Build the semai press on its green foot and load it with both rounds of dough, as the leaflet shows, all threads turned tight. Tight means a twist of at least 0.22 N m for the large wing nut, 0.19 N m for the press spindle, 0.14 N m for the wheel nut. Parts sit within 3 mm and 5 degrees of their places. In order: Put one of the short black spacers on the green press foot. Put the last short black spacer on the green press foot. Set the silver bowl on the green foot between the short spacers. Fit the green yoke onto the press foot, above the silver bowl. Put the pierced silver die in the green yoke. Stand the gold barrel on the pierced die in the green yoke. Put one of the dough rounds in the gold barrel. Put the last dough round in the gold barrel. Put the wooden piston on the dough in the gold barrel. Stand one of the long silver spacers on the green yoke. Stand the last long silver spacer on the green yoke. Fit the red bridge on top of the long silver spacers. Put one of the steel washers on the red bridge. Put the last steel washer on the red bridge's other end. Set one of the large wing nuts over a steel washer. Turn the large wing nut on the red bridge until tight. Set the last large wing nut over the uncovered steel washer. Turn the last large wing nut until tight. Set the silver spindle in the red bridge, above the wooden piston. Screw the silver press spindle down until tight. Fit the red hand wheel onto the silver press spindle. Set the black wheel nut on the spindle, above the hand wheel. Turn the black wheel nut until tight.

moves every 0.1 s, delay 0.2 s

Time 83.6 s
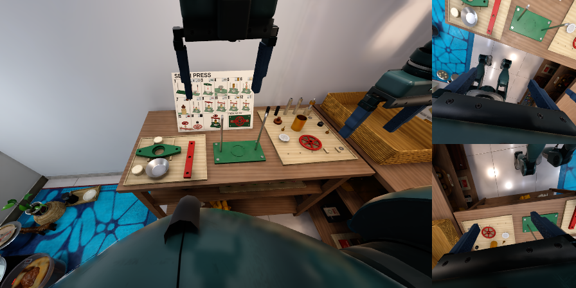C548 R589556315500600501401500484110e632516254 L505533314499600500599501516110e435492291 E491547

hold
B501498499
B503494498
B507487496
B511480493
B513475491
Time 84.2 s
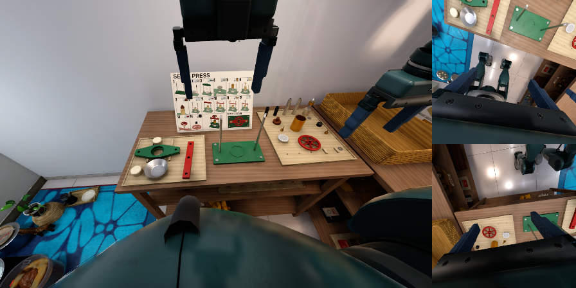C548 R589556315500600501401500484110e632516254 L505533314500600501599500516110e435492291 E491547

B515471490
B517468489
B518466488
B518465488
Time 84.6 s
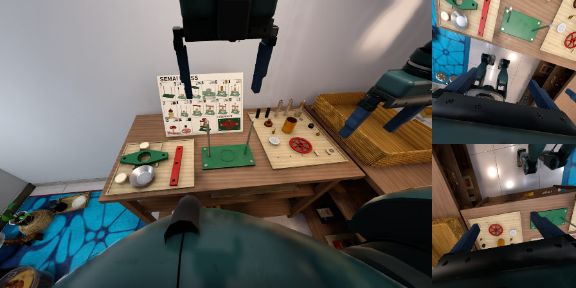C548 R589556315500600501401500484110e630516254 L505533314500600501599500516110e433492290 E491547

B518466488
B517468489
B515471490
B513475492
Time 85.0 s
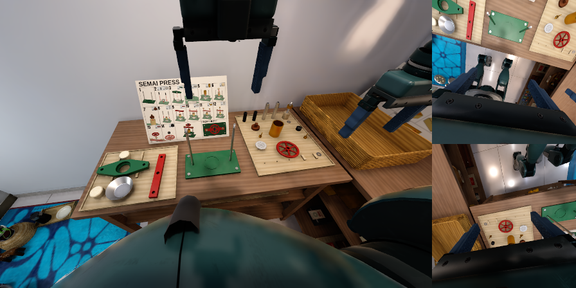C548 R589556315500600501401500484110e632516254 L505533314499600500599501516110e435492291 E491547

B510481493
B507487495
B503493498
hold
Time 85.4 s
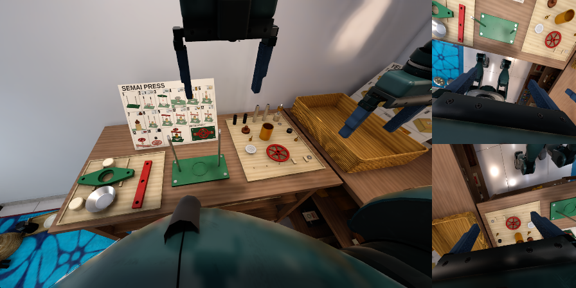C548 R589556315499600501401500484110e632516254 L505533314499600500599501516110e435492291 E491547

hold
hold
hold
hold
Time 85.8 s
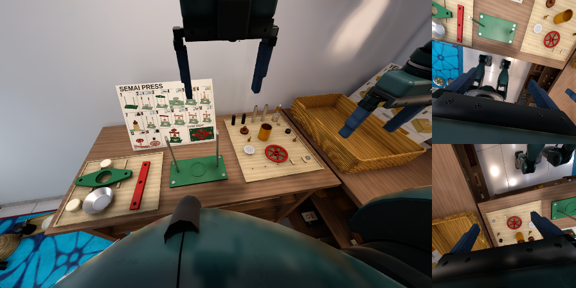C548 R589556315500600501401500484110e632516254 L505533314499600500599501516110e435492292 E491547

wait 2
R500502500 L500502500
R500509500e500509500 L500509500e500508500
R500517500e500517500 L500517500e500517500
R500523500e500522500 L500523500e500523501
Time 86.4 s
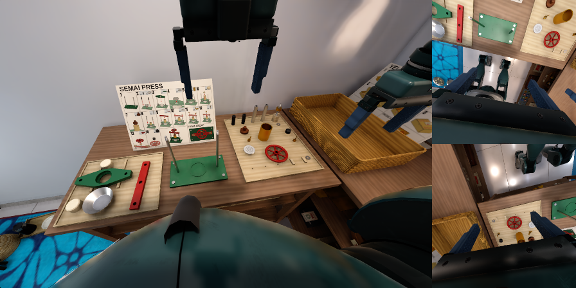C548 R589556315500600501401500484110e632516254 L505533314499600500599500516110e435492292 E491547

R500525500e500523500 L500525500e499523501
R500524500e500523500 L500524500e499522501
R500521500e500521500 L500521500e500520500
R500520500e500520500 L500520500e500520500
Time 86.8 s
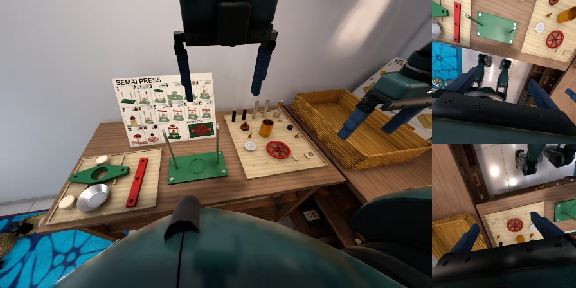C548 R589558315500600501401500484110e632516254 L505535314499600500599501516110e435492292 E491547

R500519500e500520500 L500519500e500520500
R500519500e500520500 L500519500e500520500
R500517500e500519500 L500517500e501519499
R500511500e499514500 L500511500e502515498
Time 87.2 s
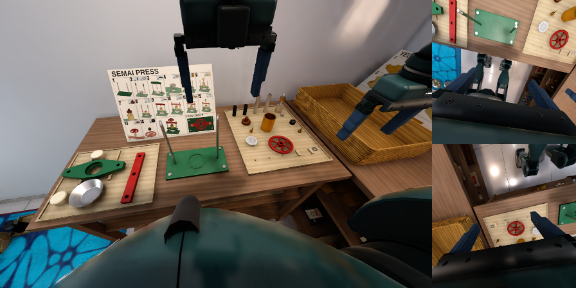C548 R589558315500600501401500484110e632516254 L505535314499600500599501516110e435492292 E491547

hold
hold
hold
hold
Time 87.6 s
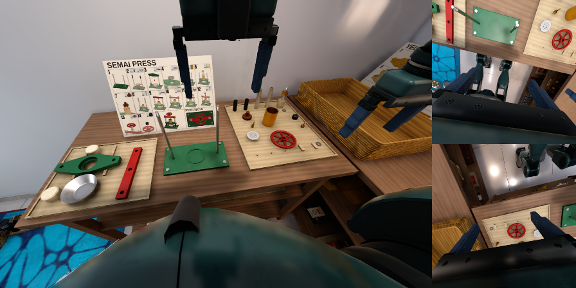C548 R589556315500600501401500484110e632515254 L505533314499600500599501516110e435492291 E491547

hold
E506497
L500500500 E522489
E540480
E546477
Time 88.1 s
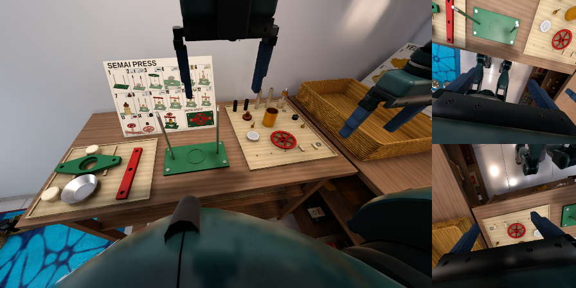C547 R590556314500600501401500485110e632515253 L505533314499600500599501516110e435492292 E491547

E534483
hold
hold
hold
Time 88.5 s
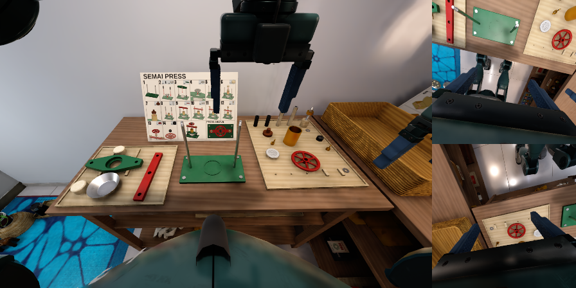C543 R602557298500600501400500501110e633517231 L518534312499600500600501499110e446493301 E500543

hold
hold
hold
R498501504499506500500
R497501510499514500500
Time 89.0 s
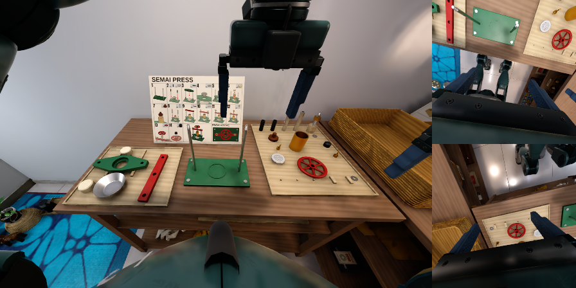C542 R603558296500600501400500503110e633517228 L520535311499600501600501497110e448493302 E502542

R495503517498523500500
R493503522497530501500e488467520
R490504528497538502500e483460525
R488505533497545502500
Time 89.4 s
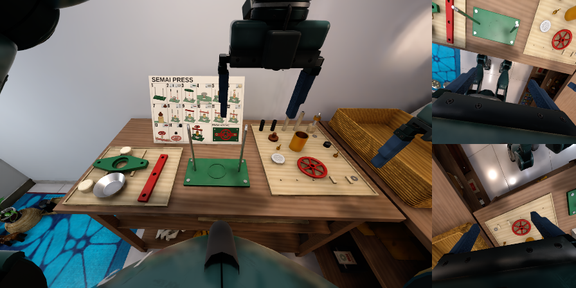C542 R601559301499600498404500528110e632513232 L520535311499600501600501497110e447493302 E502542

R487506536497548502500
R487506537498549503500
R487505538499550504500
R487504538500550504500
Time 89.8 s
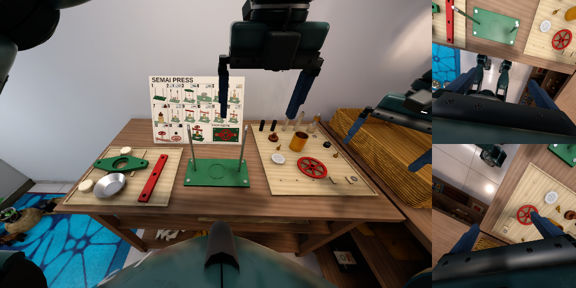C542 R597561313495600495434501575110e624497245 L520535311499600501600501497110e448493302 E502542

R487505539501549504500
R488505539501549505500e488498524
R488505540502549505500e495507522
R489505540503549504500e497509521
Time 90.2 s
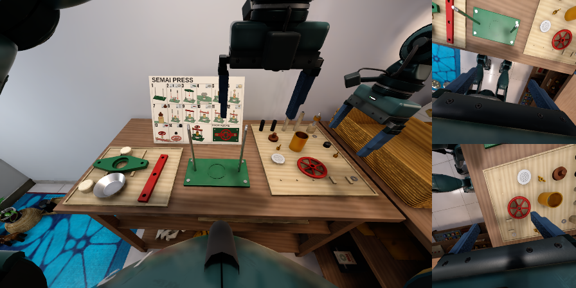C542 R590563332486599501510500599110e615490258 L520535311499600501600501497110e448493302 E502542

R490504540504549503500e498511520
R491503538504548503500e496510520
R493503533504542502500e495509519
R494503528504534501500e496509517
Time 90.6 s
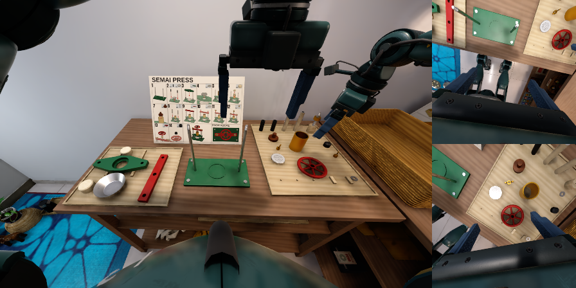C542 R585566349486598515574500568110e613494269 L520535311499600501600501497110e448493302 E502542

R496502520503525501500e497508512
R497501513502517501500e496503508
R498500506501508500500
R500500502
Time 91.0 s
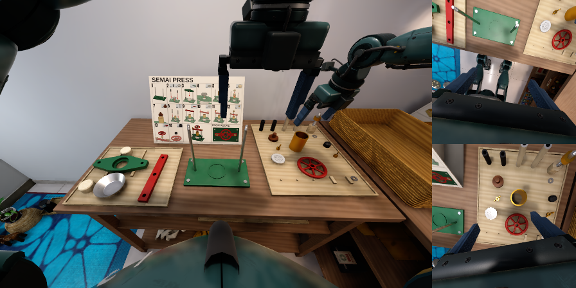C542 R582567359493597524596500528110e611497276 L520535311499600501600501497110e447493302 E502542

hold
hold
hold
R501499499
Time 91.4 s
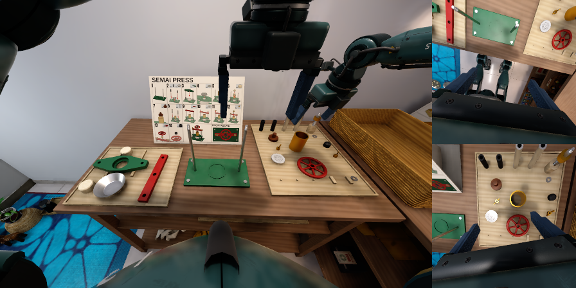C542 R582567360494597525597500524110e610497277 L520535311499600501600501497110e447493302 E502542

R504498499501501500500
R508496498501503501500
R512494496500504501500
R515492494500505501500
R519491492501506501500e507496486
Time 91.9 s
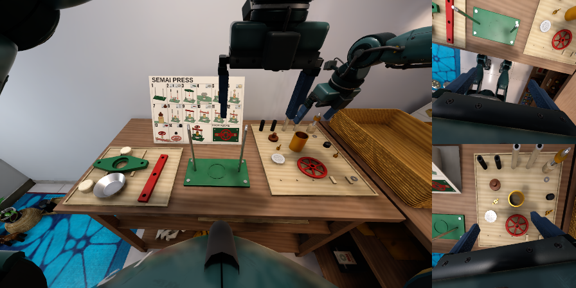C542 R584566360494596526598500522110e611497276 L520535311500600500600501497110e447493302 E502542

R522490490501507501500e508496483
R525489489501508502500e510498481
R527488487501509503500e511499479
R528489484501510504500e512500476
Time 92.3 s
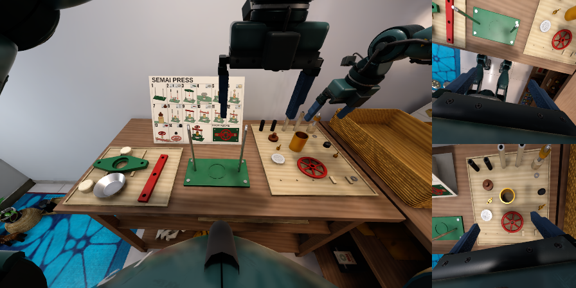C542 R592562356495596527599502513110e614496270 L520535311500600500600500497110e447493302 E502542

R528490481501511505500e514503474
R527491479500511506500e514506473
R526493478500511508500e514508473
R524496477500511509500e515511472
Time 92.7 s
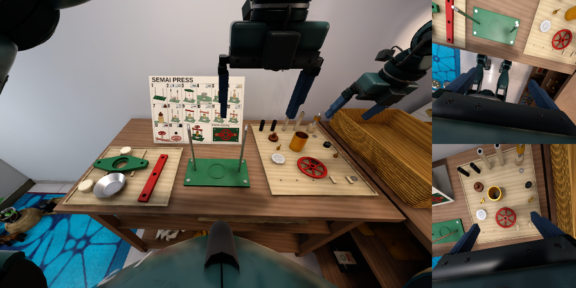C542 R604557350493595530600508498110e620497259 L520535311500600500600500497110e448493302 E502542

R520499477500511510500e515514472
R516502476500510511500e514518473
R511505477499509512500
R505508479499508513500
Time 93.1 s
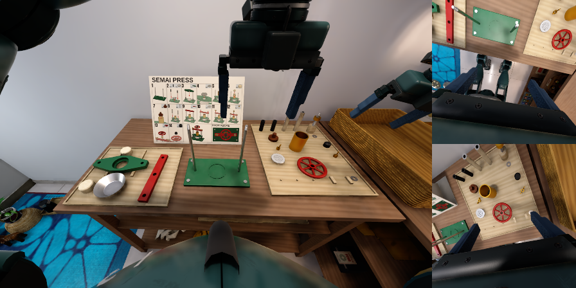C542 R614555340486594532596521482110e626502247 L520535311500600501600500497110e447493302 E502542

R500510482499506514500
R495511485499504515500
R491512489499502514500e510532489
R489512493500500512500e508531493
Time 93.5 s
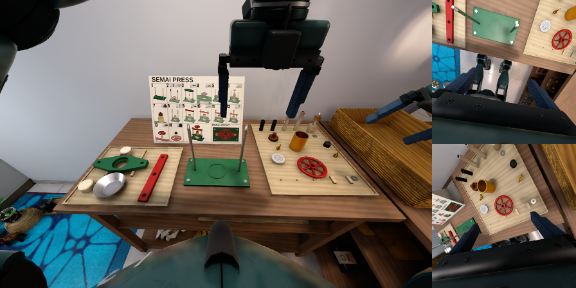C542 R617558331471589534587539471110e632512237 L520534311500600500600500497110e447493302 E502542

R489512498502498510500e506529496
R491512503504496507500e505530501
R494513508505494504500e504529506
R496513512507493501500e503523509
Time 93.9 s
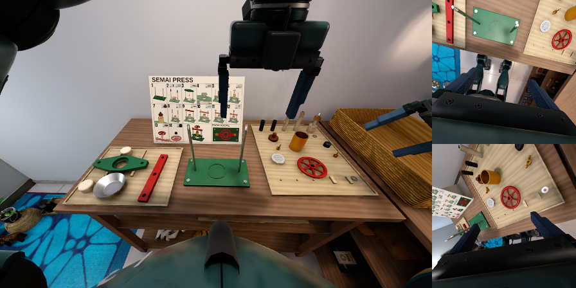C542 R613563327455582535578555471110e636526233 L520535311500600501600500497110e447493302 E502542

R498513515508492498500e501520512
R498512517508492496500e500519514
R495513518507492495500e500518516
R490512519506491495500e499517520
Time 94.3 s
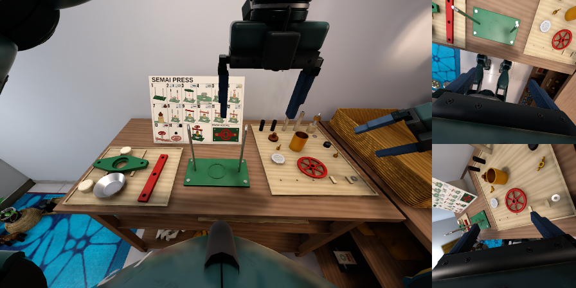C542 R612568331450578538579559482110e637536237 L520535311499600500600501497110e447493302 E502542

R485511520504491495500e498512524
R481510519502491495500e497505526
R477508518500491494500e496500527
R474506517498492493500e494499528
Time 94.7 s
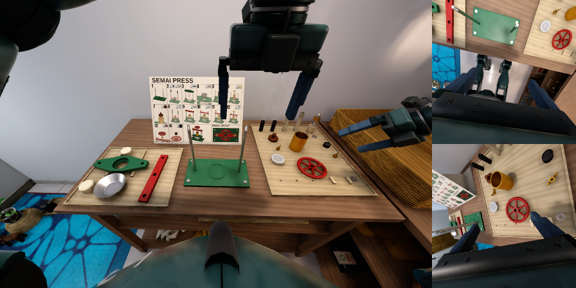C542 R609574339450578539584555499110e636544245 L520535311499600501600501497110e447494302 E502542

R473503516498493493500e493498528
R474501515498493492500e491495530
R476499513498493491500e491490528
R479497512498494490500e491487525
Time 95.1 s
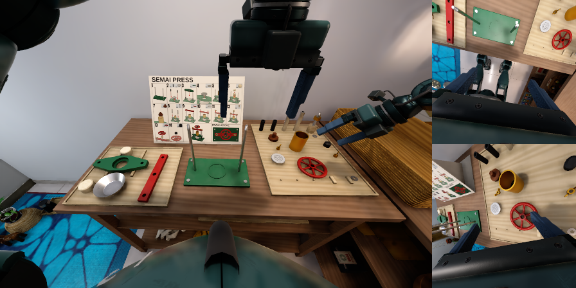C542 R598577347453582532588547509110e633543258 L520534311499600500600501497110e448493302 E502542

R483495511499495489500e490486523 Le499501500
R485493510500496489500e489485522
R488492510500497489500e490483517
R491492509500497489500e490484516
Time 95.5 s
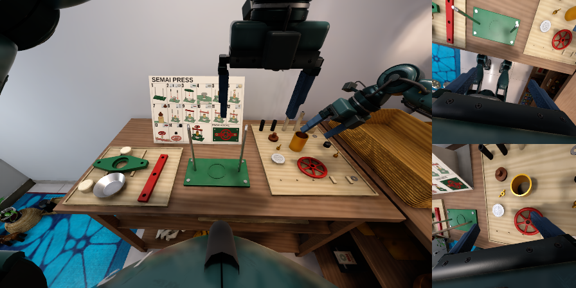C542 R587576353464590524593533517110e629538269 L520535311499600501600501497110e447493302 E502542

R494491508501497489500e491483512
R495491506501498490500e491483511
R497491506501499491500e492486509
R499491505501500492500e493487507
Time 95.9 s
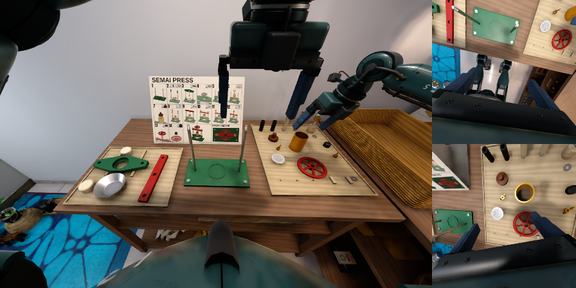C542 R583573357478595523596517522110e625531276 L520535311499600501600501497110e447493302 E502542

R500492504501500493500e494488505
R500493503501499495500e495490504
R500495503501499496500
R500497502500500497500
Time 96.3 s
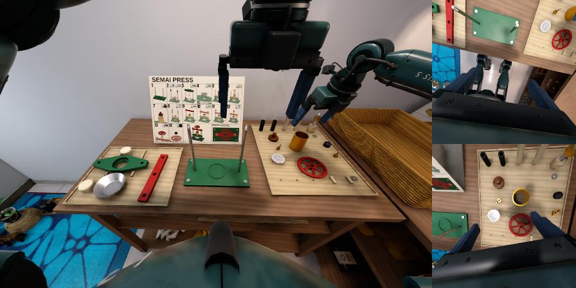C542 R582569359490596524597505523110e622525280 L520535311499600501600501497110e448493302 E502542

R500498501
hold
hold
hold
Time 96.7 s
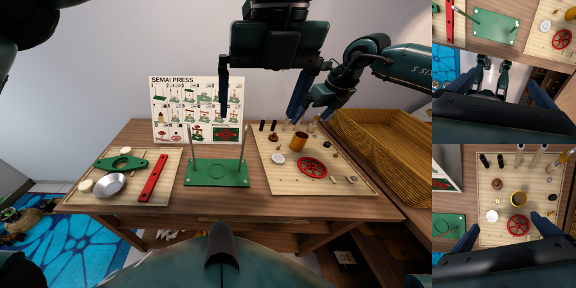C542 R582567360494597525597500524110e620523281 L520535311499600501600501497110e448493302 E502542

R497505506503500500495 L493504500499495500500
R494510514506501501483 L485509500498490500500
R489517523508501502500 L474515500496484500500
R487522530511502503482 L466520500494478499500
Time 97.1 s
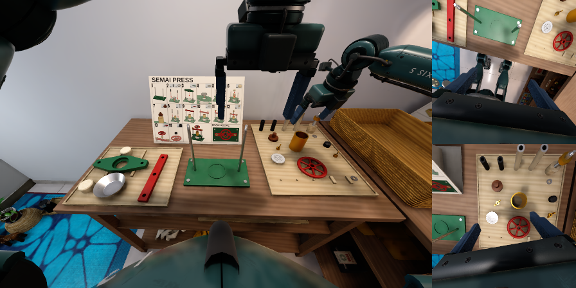C542 R582568361494596526597500523107e620524281 L519535311499600500600501500110e446494302 E502542

R485527536514502503500 L457525500493471498500e450511499
R483528539515502503481 L452528501492467497500e442513494
R482529540515502503500 L449530501492466496500e438517489
R482528541516502503481 L448531501492465495500e437521483
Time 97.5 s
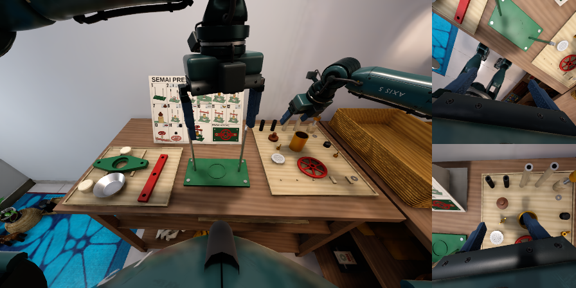C542 R576578376491590544598500521075e618528285 L502545311504600491593500537110e430497303 E502542

R483529541516502503500 L448531501493465494500e437524475
R483528540516502503484 L448530502494465494500e438527468
R484525536515502503500 L448530503495465493500e442530461
R486522532513501502493 L448530504496465492500
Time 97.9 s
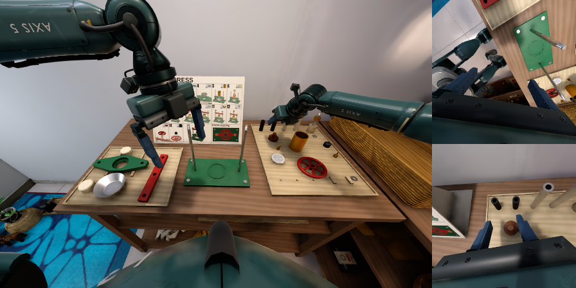C542 R569591393489577562599500517047e611535293 L480559311519597485562500579110e403506295 E502542

R490516524510501501500 L447530504498465492500
R493511516507501501500 L446530505499464492500
R497505508 L446530505500465492500
L446531505501465492500
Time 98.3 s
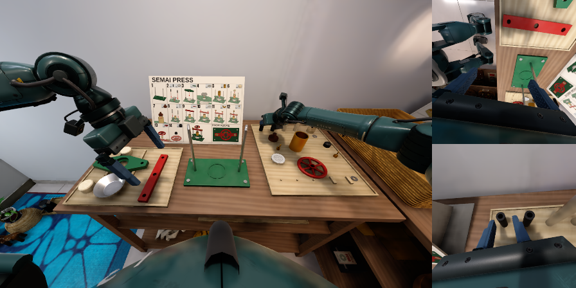C542 R563599405489566575599500515036e603544299 L458572312536593495513500599110e379521276 E502542

L445531505502465492500
L445530505503465493500
L444530505504465493500e502532437
R500500500 L446529505505466494500
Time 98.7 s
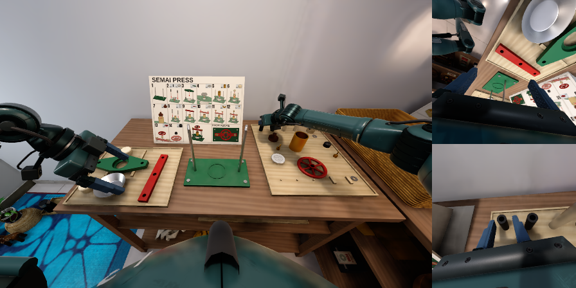C542 R563600407489564576599500515036e602546300 L439583314545588515468500595110e368538247 E502542

L452525504505470495500
L459521503504475496500
L470515502504482498500
L480510502503488499500e505507485
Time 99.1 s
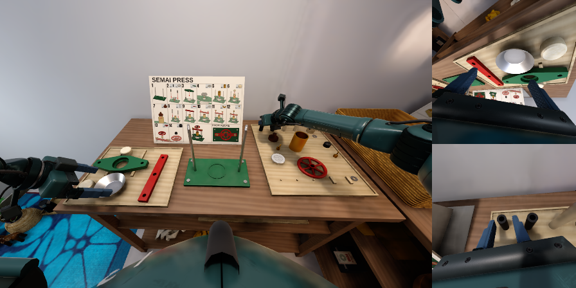C542 R563600407489564576599500515036e602546300 L414596317538581545423501564110e370549223 E502542

L490505501
hold
L500500500
hold
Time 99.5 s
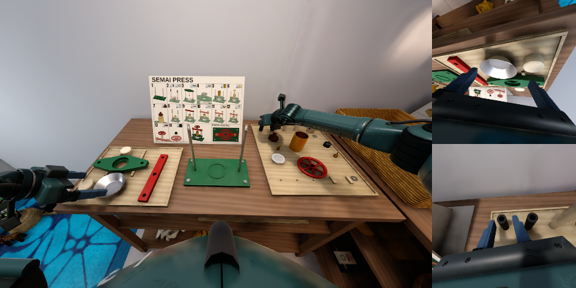C542 R563600407489564576599500515036e602546300 L407600317533579553415500552110e372552216 E502542

R500501500
R499505499
R497510498501500501500e498502502
R496511502e495503503
R497508509 L500500500500499500500
R498507511
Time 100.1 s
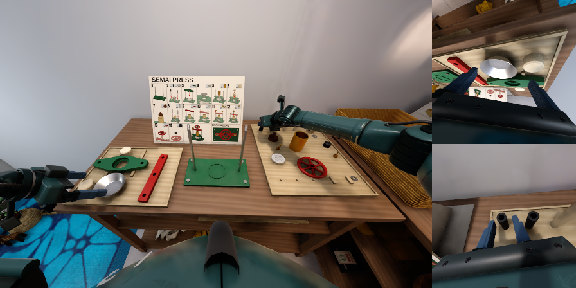C542 R562602406488564576599500515036e601546300 L407600317532579552415500553110e372552216 E502542

R498504510 L500500500500500500500
R499502505
R500501502
hold
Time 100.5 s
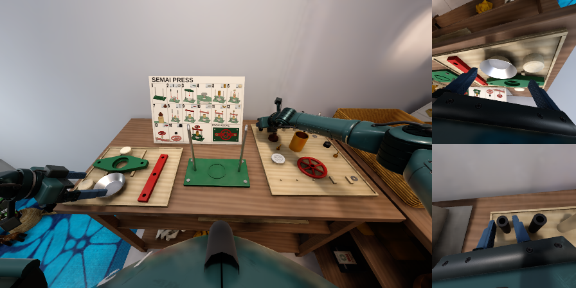C542 R561605410488564576599501515036e597548303 L407600317532579553415500552110e372552216 E502542

R499500500500500500464
hold
hold
hold
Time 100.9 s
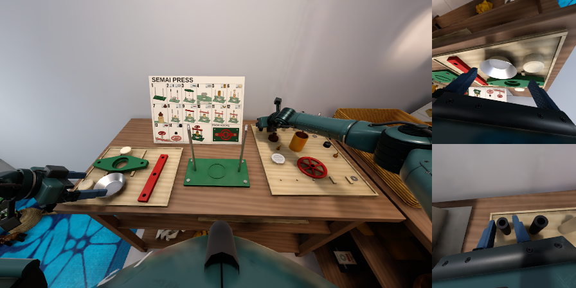C542 R561605411488564576599501515032e596548303 L407600317532579552415500552110e372552216 E502542

hold
hold
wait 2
R500492500
R500483500
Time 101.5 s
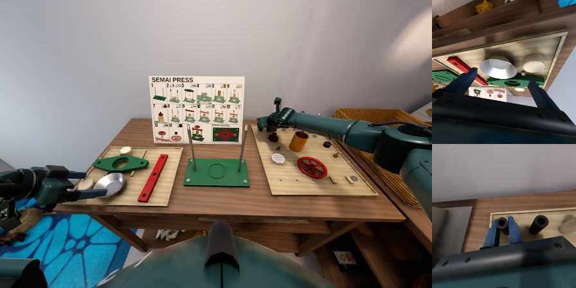C542 R561605411488564576599501515019e596548303 L407600317532579552415500552110e372552216 E502542

R500476500
R498473498
R490470491
R479467483
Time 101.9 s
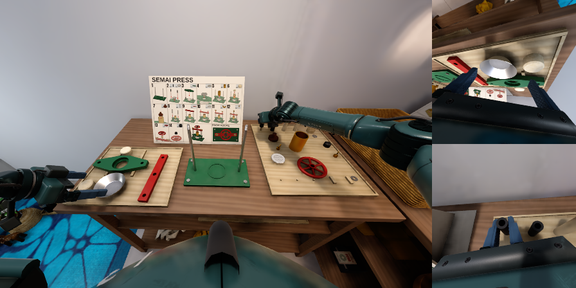C542 R561598410488564576599501515019e598545303 L407600317532579553415500552110e372552216 E502542

R469465476
R463465470e503478498
R460465468
R459465468500499499500
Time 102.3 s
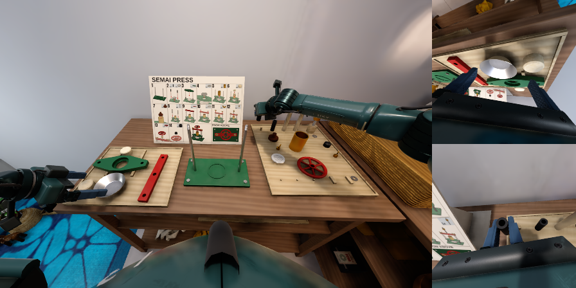C542 R553585404488563576599501515019e601538301 L407600317532579552415500552110e372552216 E502542

R458465468
R458465467
R459465468e485478505
R459466468e482476505
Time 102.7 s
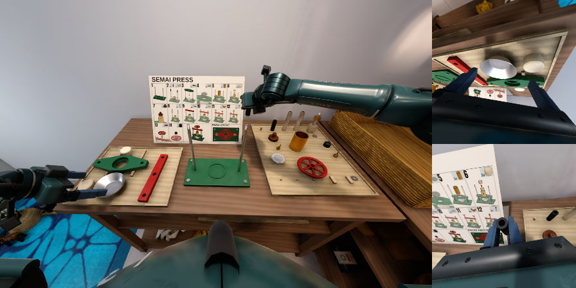C542 R533568388488563576599500516019e600529301 L407600317532579552415500552110e372552216 E502542

R459465468e479476505
R459466468500499500500e476477505
R459466468e474477504
R458467467e470476503
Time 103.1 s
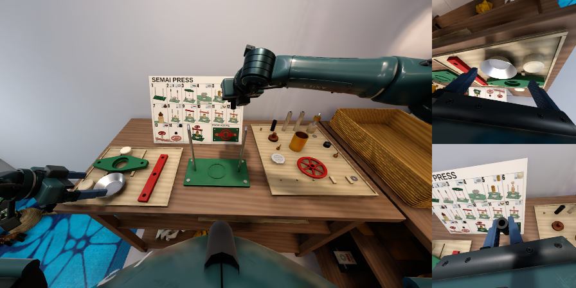C542 R517555376488564576599500516019e592520303 L407600317532579552415500552110e372552216 E502542

R456474466e466478503
R453482464e462481503
R452494463500499500500e459486502
R452503462
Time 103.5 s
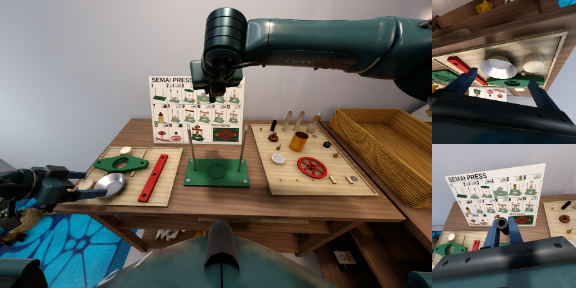C542 R496540359487564576599500517019e579510305 L407600317532579553415500552110e372552216 E502542

R455510465
R460512469
R471510478
R482507486
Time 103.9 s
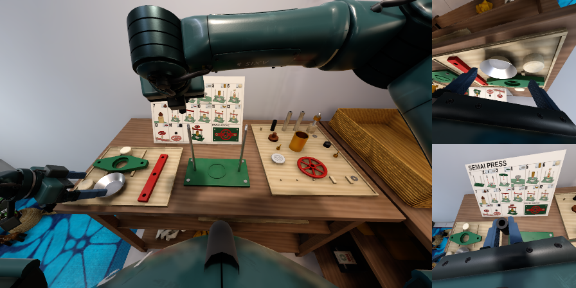C542 R476542343487564576598499518019e561505305 L407600317532579553415500552110e372552216 E502542

R491504492501499501500
R496502496
hold
hold
